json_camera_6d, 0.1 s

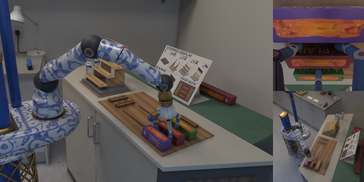R 147 183 1192, 12 86 50, -8 -49 87, 83, tips 0 -50 147, 43 25 147, -43 25 147. Base. Camera 675, 6 -92 -39
{"arm": {"position": [0.147, 0.183, 1.192], "rotation": [-0.989, 0.145, -0.004, -0.075, -0.490, 0.868], "gripper": 0.083, "thumb": [0.000, -0.050, 0.147], "index": [0.043, 0.025, 0.147], "middle": [-0.043, 0.025, 0.147]}, "base": [0.000, 0.000, 0.000]}

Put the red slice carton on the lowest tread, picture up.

{"arm": {"position": [0.146, 0.188, 1.194], "rotation": [-0.990, 0.143, -0.008, -0.078, -0.492, 0.867], "gripper": 0.084, "thumb": [0.000, -0.050, 0.147], "index": [0.043, 0.024, 0.147], "middle": [-0.043, 0.025, 0.147]}, "base": [0.000, 0.000, 0.000]}
